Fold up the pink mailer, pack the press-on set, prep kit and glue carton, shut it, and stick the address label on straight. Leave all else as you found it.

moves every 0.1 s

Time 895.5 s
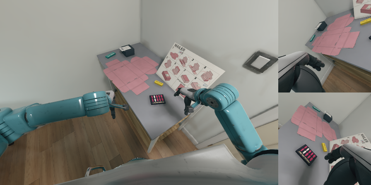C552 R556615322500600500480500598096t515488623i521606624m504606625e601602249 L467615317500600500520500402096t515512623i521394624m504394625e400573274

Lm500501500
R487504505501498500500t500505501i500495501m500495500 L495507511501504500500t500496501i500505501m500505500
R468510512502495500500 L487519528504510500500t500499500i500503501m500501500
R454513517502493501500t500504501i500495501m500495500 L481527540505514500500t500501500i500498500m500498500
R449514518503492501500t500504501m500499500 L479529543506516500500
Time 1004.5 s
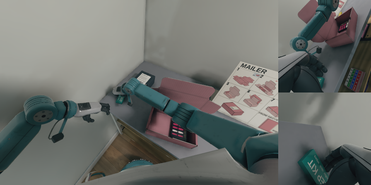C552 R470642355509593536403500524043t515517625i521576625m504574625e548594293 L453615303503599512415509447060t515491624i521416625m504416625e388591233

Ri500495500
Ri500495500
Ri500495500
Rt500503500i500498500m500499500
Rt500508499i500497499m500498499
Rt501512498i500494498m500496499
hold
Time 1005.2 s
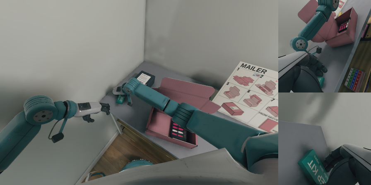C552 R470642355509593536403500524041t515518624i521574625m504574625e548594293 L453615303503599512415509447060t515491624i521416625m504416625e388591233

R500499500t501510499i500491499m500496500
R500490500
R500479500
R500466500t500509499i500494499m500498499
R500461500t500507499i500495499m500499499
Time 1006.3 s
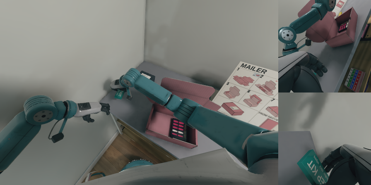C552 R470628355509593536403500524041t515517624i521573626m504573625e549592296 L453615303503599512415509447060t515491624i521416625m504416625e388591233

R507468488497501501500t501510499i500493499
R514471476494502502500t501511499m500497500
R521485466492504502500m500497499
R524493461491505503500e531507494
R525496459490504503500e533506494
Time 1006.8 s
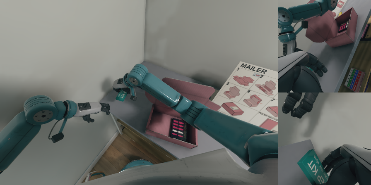C552 R478617341507596526404499529040t515518625i521573626m504573625e559594295 L453615303503599512415509448060t515491624i521416625m504416625e388591233

R525498459490504503500e529509489
R524498458490504503500
R524497458490504503500
R525498459490504503500
R525498459490505503500
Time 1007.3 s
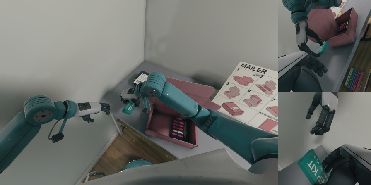C552 R491615319503600509407499536040t515518625i521573626m504573625e573599287 L453615303503599512415509448060t515491624i521416625m504416625e388591233

R523498462490504503500
R514499476
R505500491497501501500
Rt501508499m500498500
Rt501507499i499494499
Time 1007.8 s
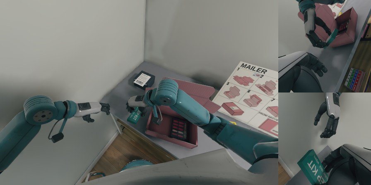C552 R497614308500600500408500540040t515518625i521573626m504573625e580601281 L453615303503599512415509447060t515491624i521416625m504416625e388591233

R500500500
B497497495
B491488482
B482477464
B475468450
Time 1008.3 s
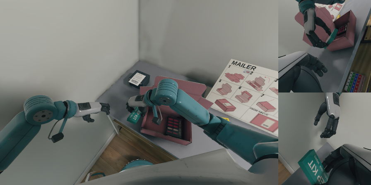C552 R497615308500600499408500540040t515517625i521573626m504573625e581601281 L453615302503599512415509448060t515491624i521416625m504416625e389591232

B471463442
B470463442
B474469450
B482478464
B491489482
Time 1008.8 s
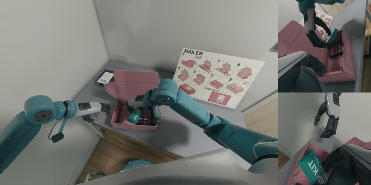C551 R497614308499600500408499540040t515517625i521573626m504573625e579601281 L452614303502599512415508447060t515491624i521416625m504416625e387591233

R497501501500500499500
hold
hold
hold
hold
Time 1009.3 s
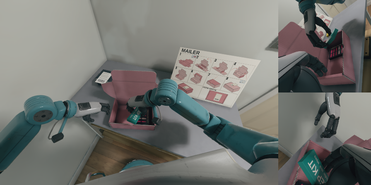C552 R497615308500600500408500540040t515517625i521573626m504573625e580601281 L453615303503599512415509448060t515491624i521416625m504416625e388591233

hold
R492501504506496500500
R484503508511491500500
R480504510513489500500
R480504511514489500500
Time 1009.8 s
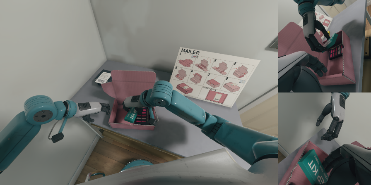C552 R492616311500599512405496530040t515517625i521573626m504573625e577601283 L453615303503599512415509447060t515491624i521416625m504416625e388591233

R481504511514489501500
R481505510514489501500
R481509510513489502500
R483514509512490502500
R489525506508493501500
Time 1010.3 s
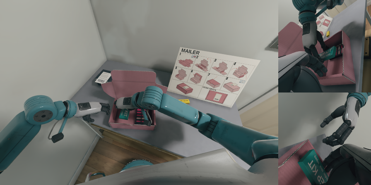C552 R482620318493593535401489509040t515517625i521573626m504573625e574601284 L453615303503599512415509447060t515491624i521416625m504416625e388591233

R495536503504497501500t500509499m500498499
R499540501t500508499i500494499
R500538500
R500531500t500507499
R500522499t500505499i500496499m500499500
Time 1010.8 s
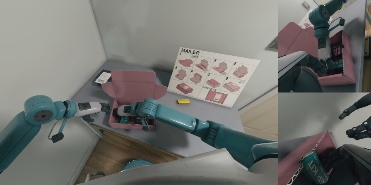C552 R480638318491592538401488506040t515517625i521573626m504573625e576604278 L453615303503599512415509447060t515491624i521416625m504416625e388591233

R501511500t500502500i500499500
R501504500t500499500i500501500m500501500
Ri500501500m500501500
R500500500t500498500i500502500m500502500
Rt500497500i500502500m500503500
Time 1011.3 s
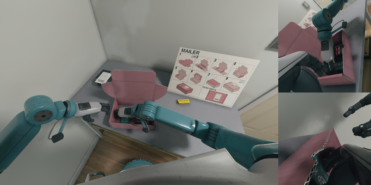C552 R480641318491592538401488506044t515516624i521575626m504575625e576604277 L453615303503599512415509448060t515491624i521416625m504416625e388591233

Rt501495500i500506500m500505500
Rt501495500
hold
Rt501497500i500501500m500501500
hold
hold
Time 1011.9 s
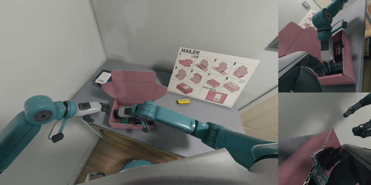C552 R480641318491592538401488506054t515511624i521581626m504580625e576604277 L453615303503599512415509447060t515491624i521416625m504416625e388591233

R500498500
R500484500t501499500
R500468500t500501500
R502455500t500503500
R507452501t499499500i500504500m500504500
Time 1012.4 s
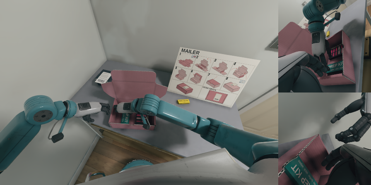C552 R481626318491592538401488506053t516512624i521581626m504580625e576602281 L453615303503599512415509448060t515491624i521416625m504416625e388591233

R524464501498499499500t499492500i500509500m500510500
R542480501497498498500t500486500i500514500m500515500
R553492500497498498500t500483500i500516500m500517500
R555497500497498498500t500487499i500510500m500513500
R555499500497497498500t500493499i500506499
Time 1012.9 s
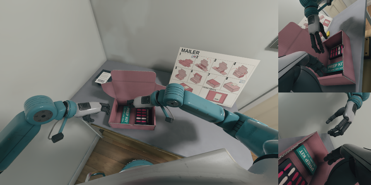C552 R504618318492594534400491503093t515493624i521600626m504601625e595593282 L453615303503599512415509448060t515491624i521416625m504416625e388591233

R555500501496497498500
R555500501496498498500
R555500501497498498500i500501500
R555500501497498498500
R556499502496498498500
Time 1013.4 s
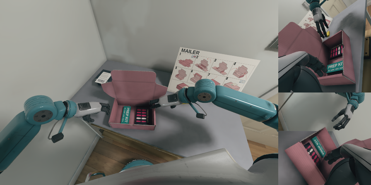C552 R534618319494596528400494499096t515491624i521603625m504602625e620573273 L453615303503599512415509448060t515491624i521416625m504416625e388591233

R555500506496498498500
R553500512496498498500
R551500520496498498500
R548499527497498498500
R543500533497497497500
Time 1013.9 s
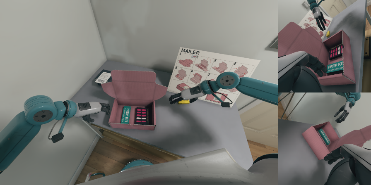C552 R558618327496597522400497496096t515491624i521603625m504602625e629555268 L453615303503599512415509447060t515491624i521416625m504416625e388591233

R539501538497497497500
R534509537497498498500
R528518532497498498500
R517531520
R507537508
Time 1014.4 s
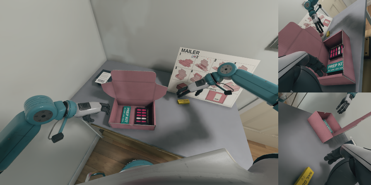C552 R575627343498599517400499492096t515491624i521603625m504602625e623566275 L453615302503599512415509447060t515491624i521416625m504416625e388591233

R501527501
hold
R499502500
hold
R500500500
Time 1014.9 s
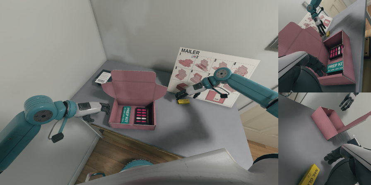C552 R575632344499598517400500492096t515491624i521603625m504602625e621569275 L453615303503599512415509448060t515491624i521416625m504416625e388591233

R500506500t500501500i500499500m500499500
R499519500500501500500
R499526500
R499523500
R500515500
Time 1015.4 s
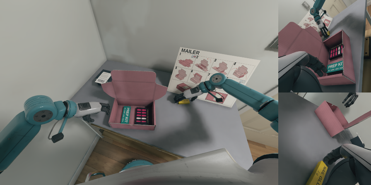C552 R575641344499598517400500493094t515492624i521601625m504602625e618574275 L453615303503599512415509447060t515491624i521416625m504416625e388591233

R500507500
hold
hold
Rt500507501i500495500m500495500
hold
Rt500506500i500496500m500495500
